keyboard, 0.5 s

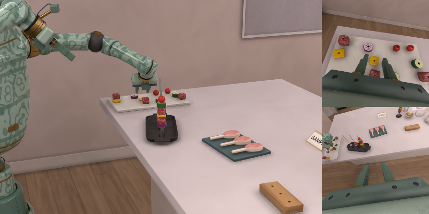R -293 343 1559, 66 70 27, 38 -1 -92, 34. L -94 665 2254, -15 71 69, 98 1 20, 40. Base. Camera 734, 0 32 95, 100 1 0

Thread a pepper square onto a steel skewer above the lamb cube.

L> d1 f3 w7
